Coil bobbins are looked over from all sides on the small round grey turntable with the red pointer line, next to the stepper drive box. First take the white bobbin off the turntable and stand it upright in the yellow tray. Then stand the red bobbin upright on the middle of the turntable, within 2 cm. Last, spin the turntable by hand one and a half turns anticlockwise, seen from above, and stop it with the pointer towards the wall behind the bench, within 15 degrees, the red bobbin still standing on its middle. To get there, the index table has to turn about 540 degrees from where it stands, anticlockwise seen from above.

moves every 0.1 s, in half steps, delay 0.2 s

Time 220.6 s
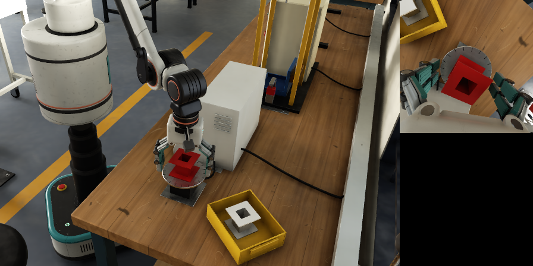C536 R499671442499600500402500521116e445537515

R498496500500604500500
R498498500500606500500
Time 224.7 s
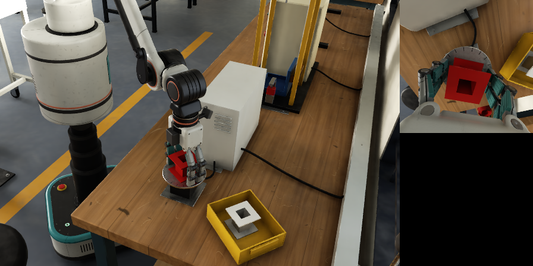C536 R499672442500600500565500424089e445537514

R496504500500466500500
R496504500500482500500
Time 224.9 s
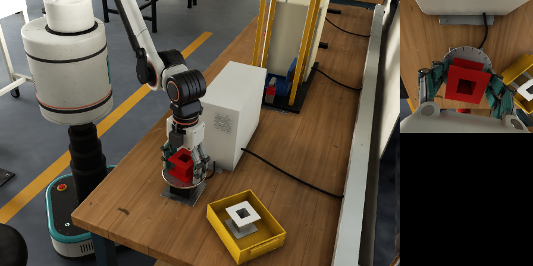C536 R499672442500600500584500446089e445537514

hold
hold
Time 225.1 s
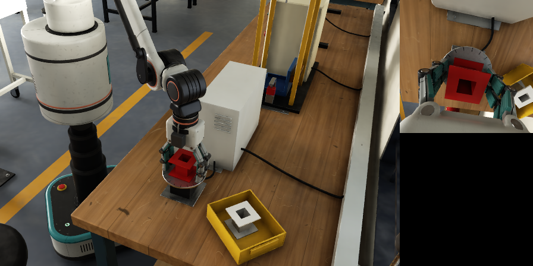C536 R499672442500600500591500458088e445537514

R496496500
R496486500500500500527
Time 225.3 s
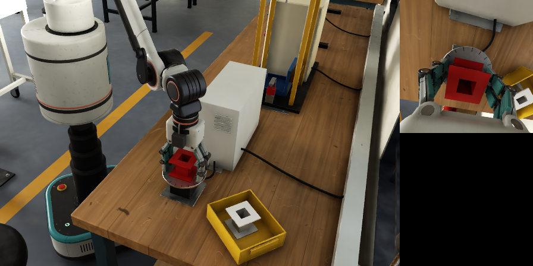C536 R499672442500600500592500460088e445537514

R496464502
R496440502
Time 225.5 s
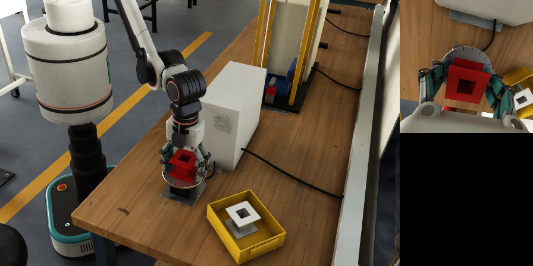C536 R499671442500600500592500460088e445537514

R496418502
R498402502
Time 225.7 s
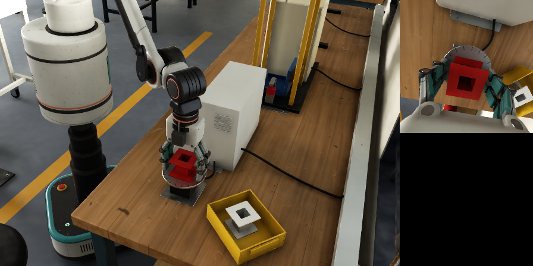C536 R499668442500600500592500460089e444535515

R498402502
R498412500
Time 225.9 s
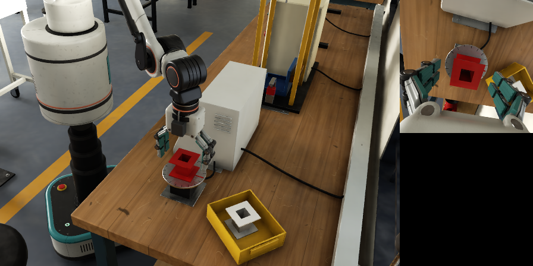C536 R499660442500600500592500460116e442529518

R498434500
R498456500
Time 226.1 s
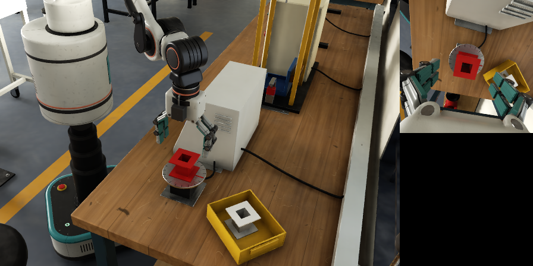C536 R499649442500600500592500460116e439523522

R498476500
hold
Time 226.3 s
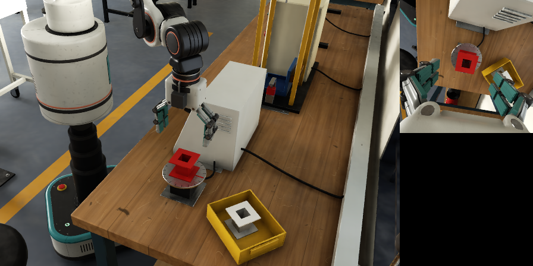C536 R499641442500600500592500460116e438520524

hold
R496498502
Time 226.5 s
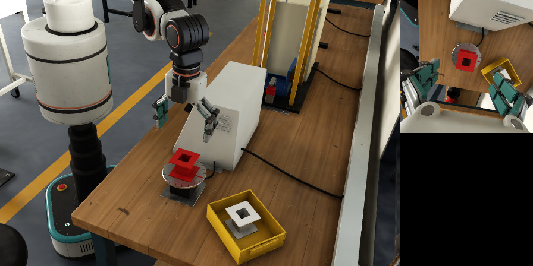C536 R499639442500600500592500460116e437519525

hold
hold
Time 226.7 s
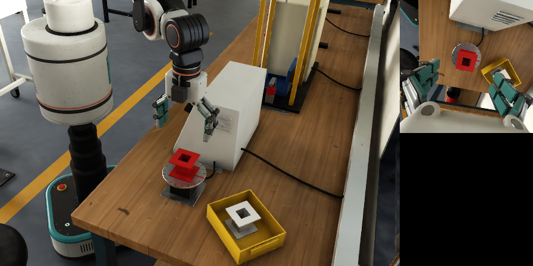C536 R499639442500600500592500460116e437518525

hold
hold
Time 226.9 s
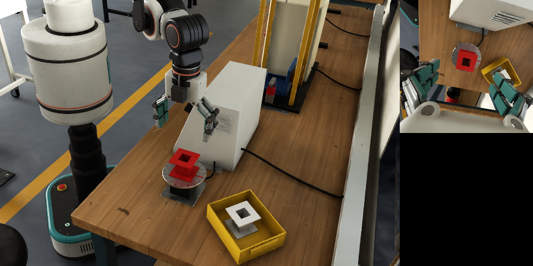C536 R499639442500600500592500460116e437518525

hold
hold
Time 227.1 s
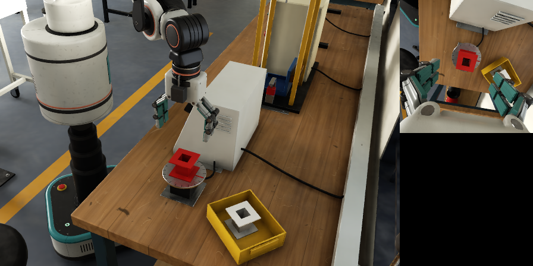C536 R499639442500600500592500460116e437518525

hold
hold
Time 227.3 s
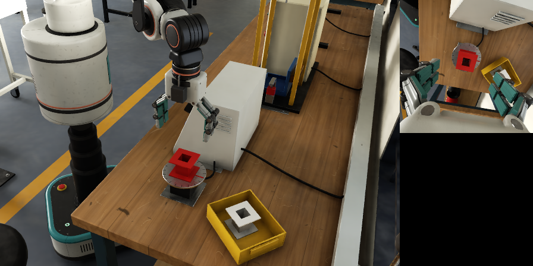C536 R499639442500600500592500460116e437518525

done
